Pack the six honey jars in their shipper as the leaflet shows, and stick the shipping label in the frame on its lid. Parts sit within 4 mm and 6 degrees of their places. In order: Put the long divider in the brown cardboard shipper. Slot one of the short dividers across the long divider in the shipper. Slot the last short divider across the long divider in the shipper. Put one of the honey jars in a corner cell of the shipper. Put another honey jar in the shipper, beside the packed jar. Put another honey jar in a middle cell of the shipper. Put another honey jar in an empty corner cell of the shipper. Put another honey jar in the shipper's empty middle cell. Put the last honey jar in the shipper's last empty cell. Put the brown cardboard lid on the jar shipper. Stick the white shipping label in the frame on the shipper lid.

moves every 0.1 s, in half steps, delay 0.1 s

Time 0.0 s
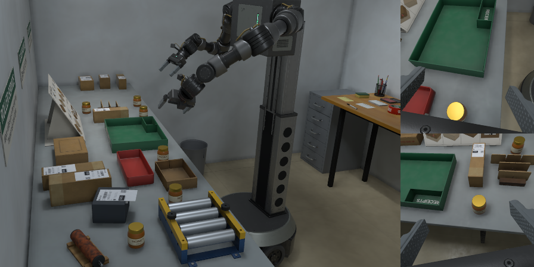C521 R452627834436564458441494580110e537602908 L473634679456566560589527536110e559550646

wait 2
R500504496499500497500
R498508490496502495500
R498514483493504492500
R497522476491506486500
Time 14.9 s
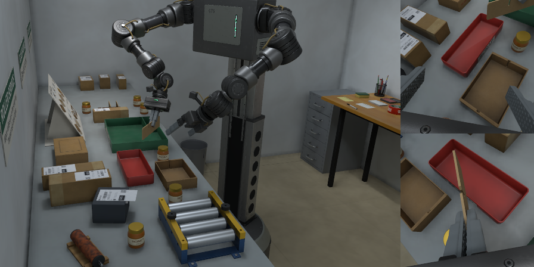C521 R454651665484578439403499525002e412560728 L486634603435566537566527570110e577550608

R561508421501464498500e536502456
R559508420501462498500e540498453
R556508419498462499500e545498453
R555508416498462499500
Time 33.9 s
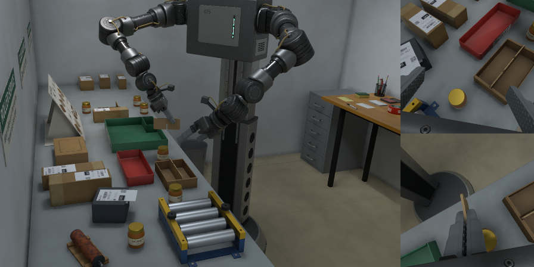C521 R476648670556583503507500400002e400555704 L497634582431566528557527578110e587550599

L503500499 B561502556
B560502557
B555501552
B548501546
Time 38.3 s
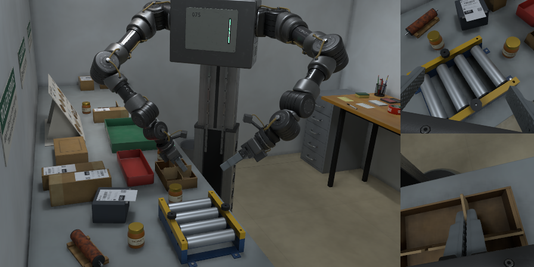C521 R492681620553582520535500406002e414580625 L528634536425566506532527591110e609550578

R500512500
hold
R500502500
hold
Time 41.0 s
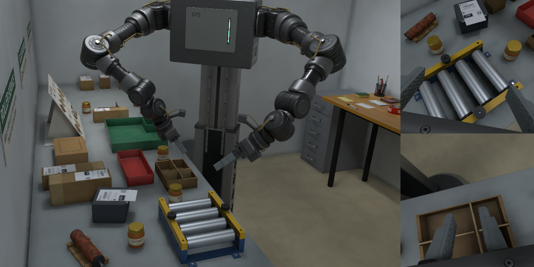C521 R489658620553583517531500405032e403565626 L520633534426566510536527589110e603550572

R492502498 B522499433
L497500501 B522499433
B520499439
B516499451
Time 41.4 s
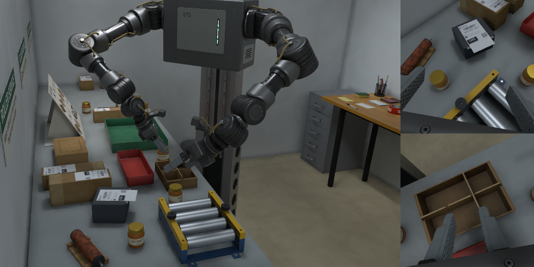C521 R469659619556583507512500401032e387565641 L484634528429566524552526581110e573550551

R504498502 B511500466
L506498501 B506500482
L507498499 B501500491
R504498500 L509498500 B500500485
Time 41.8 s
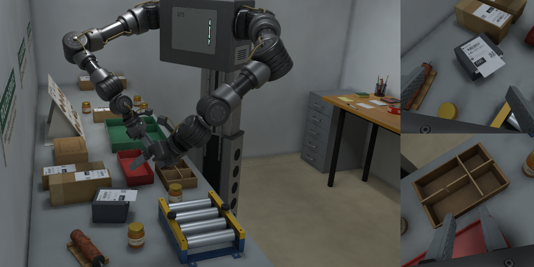C521 R459659620557582501501500400032e380565651 L464634529432567531561526575110e555550541

L504498502 B500500470
B501500456
L489500503 B501500445
B502500436
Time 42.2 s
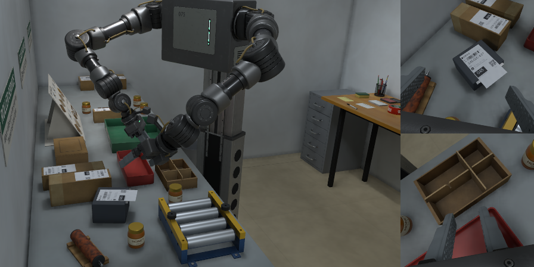C521 R456658624556583496494500400032e378565661 L454634532434566536566527570110e545550538

L496500503 B502500429
R501498503 B501500425
L502498501 B501500423
B501500424
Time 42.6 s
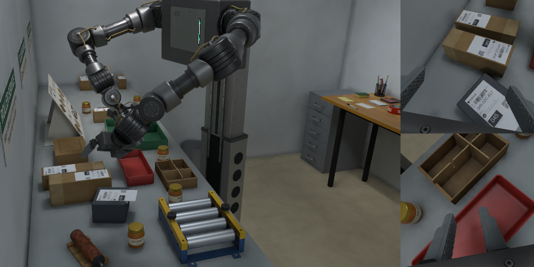C521 R443659637554583485474500404032e375565689 L422634548443566549579527555110e513550535

B502500427
B501500432
B501500441
R503500499 B501500451
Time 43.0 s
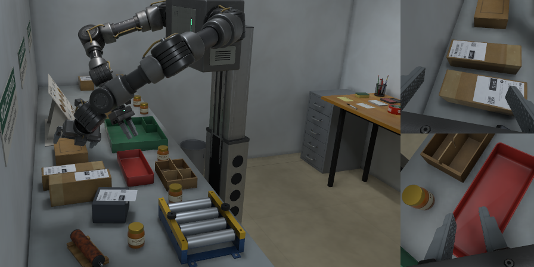C521 R434659653550583474453500412032e379565719 L394634571455566560589527537110e480550538

L505498498 B501500463
R504500497 B501500476
R502500496 L503500495 B500500489
L503500495
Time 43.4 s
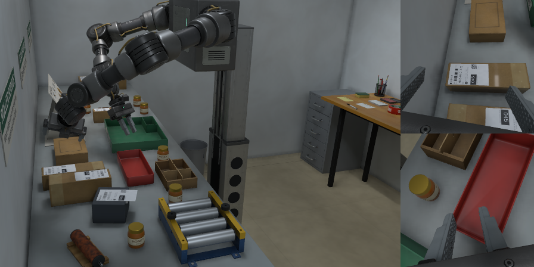C521 R431659663546583468443500418032e384565735 L381634586463567565593527526110e463550543

hold
hold
hold
L499500502
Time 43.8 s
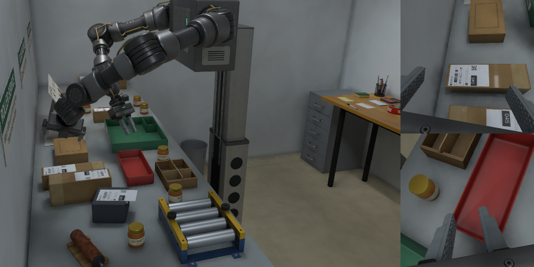C521 R431659663546583468443500418032e384565734 L382634585463566565593527526110e463550543

hold
hold
hold
R494500520500514500500
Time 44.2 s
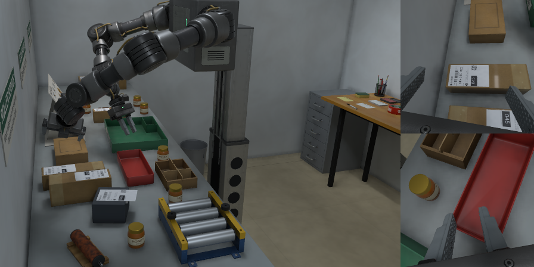C521 R431659663546583468443500418032e384565734 L382634585463566565593527526110e463550543

R485500542500530500500
R480500555500538500500
R481500558498538499500
R481502558500538500500
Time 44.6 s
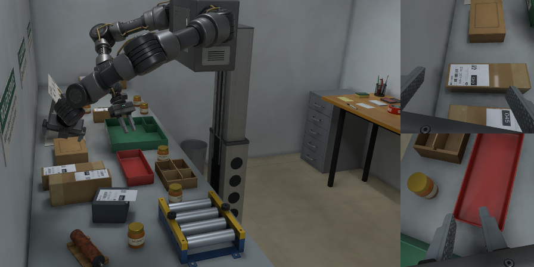C521 R428659671539583459427500431032e385567752 L382634585463566565593527526110e463550543

R480500555500538500500
R479500552500540500500
R479500552500538500500
R480502555500538500500
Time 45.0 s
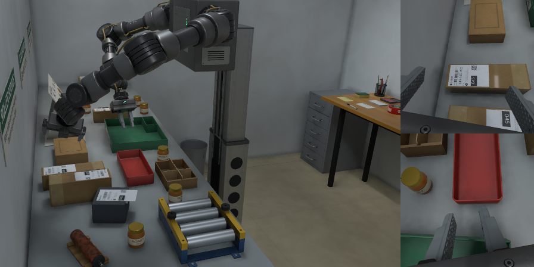C521 R424659682526583450411500454032e390568770 L382634585463566565593527526110e463550543

R479500557500538500500
R479500557500538500500e535496575
R478500556500538500500e537494571
R477502558499540502500e541494569
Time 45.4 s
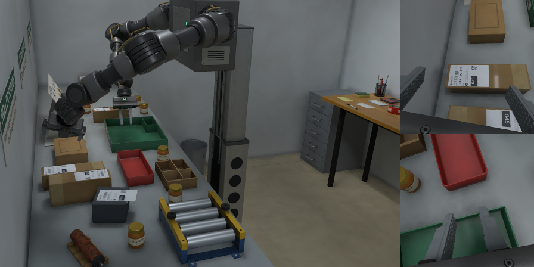C521 R420659693513583445403500477032e396568782 L382634585463566565593527526110e463550543

R478502559499540502500
R478500559498540499500
R478500559498538499500
R478500559500538500500
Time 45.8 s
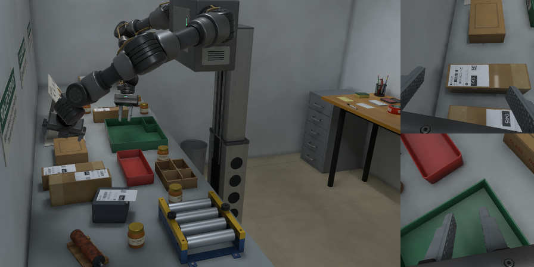C521 R414659706495582443400500509032e407566799 L382634585463566565593527526110e463550543

R479500561500540500500
R479500561500540500500
R479500561499540502500
R478500560499538502500
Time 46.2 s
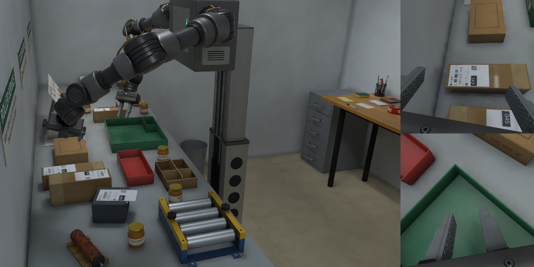C521 R410659718481582447406500533032e414564807 L382634585463566565593527526110e463550543

R478502563500540500500
R478500563500540500500
R479500561500538500500
R480500560500538500500e519488516
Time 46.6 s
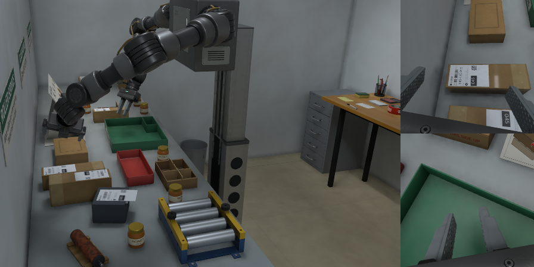C521 R406659731467582454419500559032e421562813 L382634585463566565593527526110e463550543

R481500558499538502500e516492513
R485500546499530502500
R490502536502522501500
R490500528502518501500
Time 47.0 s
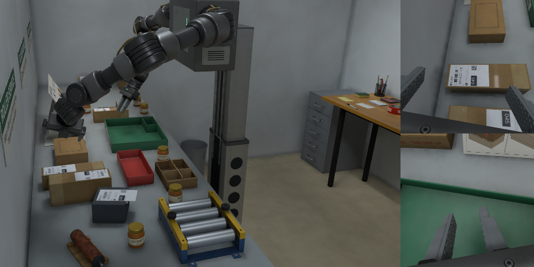C521 R402659742456582463436500577032e425560817 L382634585463566565593527526110e463550543

R491500531500518500500
R487500543500526500500
R485500555500534500500
R483500563500540500500
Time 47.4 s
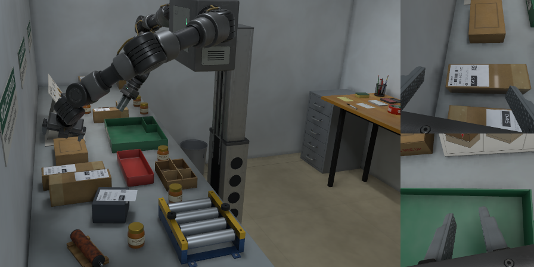C521 R399659751450582473452500588032e427558819 L382634585463566565593527526110e463550543

R482500565500540500500
R480500564500538500500
R482500565500540500500
R483500563500540500500
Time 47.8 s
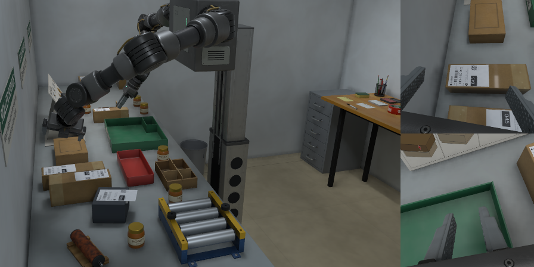C521 R396659763445582486475500597032e429556820 L382634585463566565593527526110e463550543

R484500566502540501500
R484500566502540501500
R484500566500540500500
R485500564500538500500
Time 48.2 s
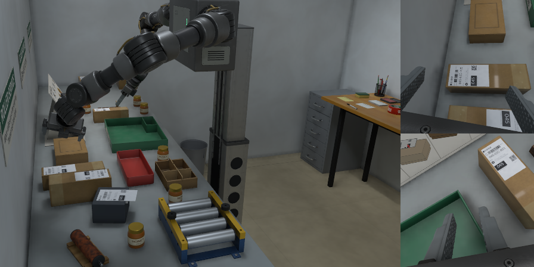C521 R392659778443582504508500600032e431553822 L382634585463566565593527526110e463550543

R485500564500538500500
R485500564500540500500
R486500562500540500500
R487500563502540501500
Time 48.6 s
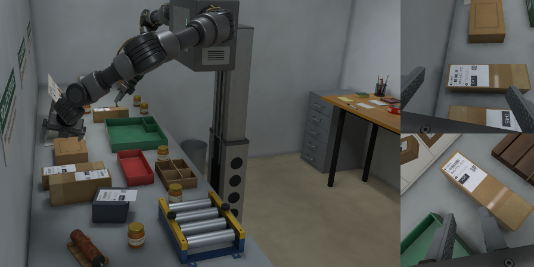C521 R389660791446582520535501594032e432550823 L382634585463566565593527526110e463550543

R487500563500540500500
R487500563500538500500
R487500563500538500500
R490500562500540500500
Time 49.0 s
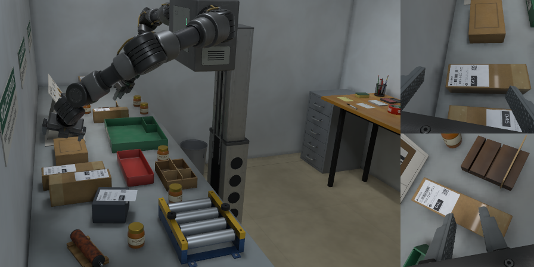C521 R386660805453582534559501581032e431549823 L382634585463566565593527526110e463550543

R488500562501540498500
R489500560501538498500e480502490
R489500560500538500500e479500489
R489500560500540500500e482504491
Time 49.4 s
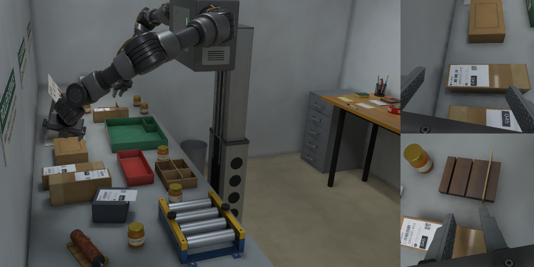C521 R384660816463582544577500564032e428550821 L382634585463566565593527526110e463550543

R491500561500540500500e484512487
R493500557501538498500e483510489
R492500550500532500500e483506489
R494500529500520500500e490506493
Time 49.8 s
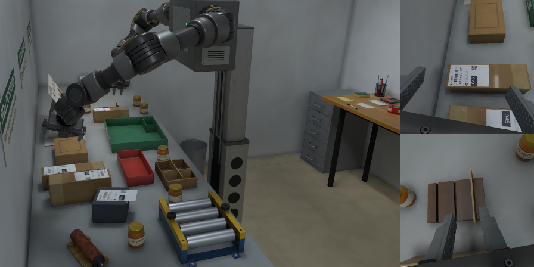C521 R382660829477582553592500540032e425551819 L382634585463566565593527526110e463550543

R499498511e496504495
hold
hold
R496516512500498500490
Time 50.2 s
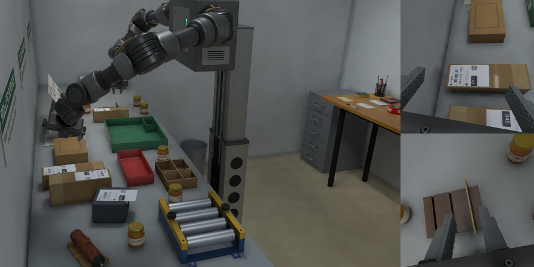C521 R381660833482582554595500531032e424552818 L382634585463566565593527526110e463550543

R492534523
R489550535
R488558541
R490554537
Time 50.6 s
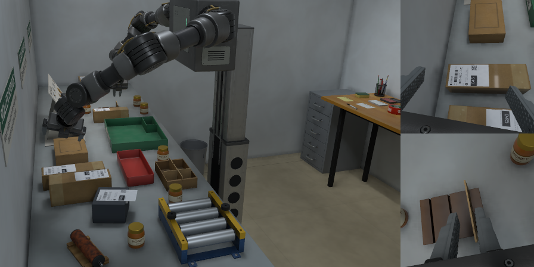C521 R379667838482582554595500532022e421557815 L382634585463566565593527526110e463550543

R491546531
R492538525
R492538523
R493534521
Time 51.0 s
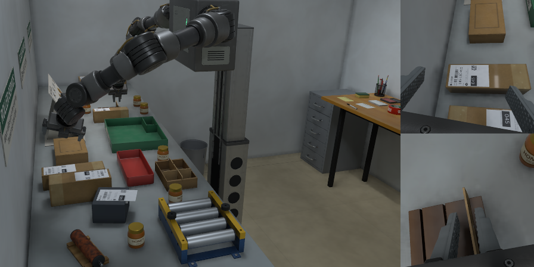C521 R377676844482582554595500532022e420563812 L382634585463566565593527526110e463550543

R494530520
R497518514
hold
hold
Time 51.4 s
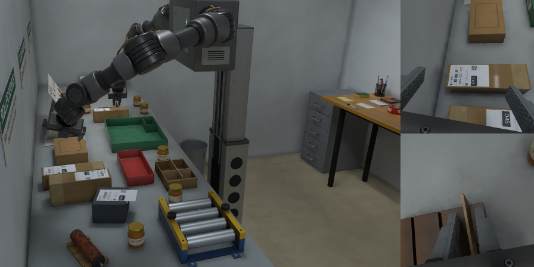C521 R376683848481582554595500532022e418569808 L382634585463566565593527526110e463550543

R501498498500500500478
hold
hold
hold
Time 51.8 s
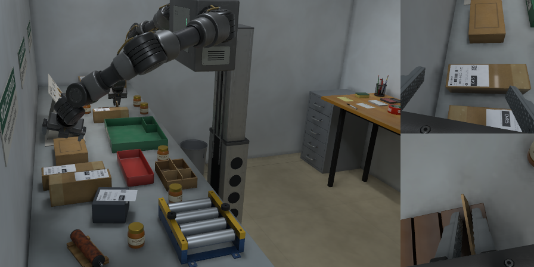C521 R376682848481582554595500532008e418569808 L382634585463566565593527526110e463550543

hold
hold
R500482500
R500460500
R500438500
